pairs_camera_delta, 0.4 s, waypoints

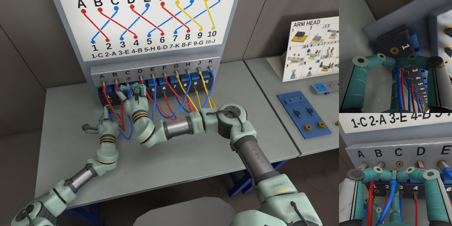R -160 -102 854, -36 -73 58, 76 14 64, 9, tips 0 -15 131, 10 5 131, -11 5 131. L -258 -18 943, -11 -78 61, -8 -61 -79, 9, tips 0 14 131, 10 -3 131, -12 -5 131. Base. Camera 1698, 3 -57 -82

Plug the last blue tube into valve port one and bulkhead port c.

R: position x=+0 y=+0 z=+3 rotation rx=+0.7 ry=-0.4 rz=+0.3 grip=-9 thumb thumb_x=+0 thumb_y=+7 thumb_z=-5 index index_x=-9 index_y=-6 index_z=-8 middle middle_x=+9 middle_y=-6 middle_z=-7 | L: position x=+1 y=-1 z=+1 rotation rx=-0.1 ry=+0.0 rz=+0.0 grip=-9 thumb thumb_x=+0 thumb_y=-9 thumb_z=-4 index index_x=-11 index_y=+4 index_z=-8 middle middle_x=+12 middle_y=+5 middle_z=-7 | base forward=+0 left=+0 turn_left=+0.0
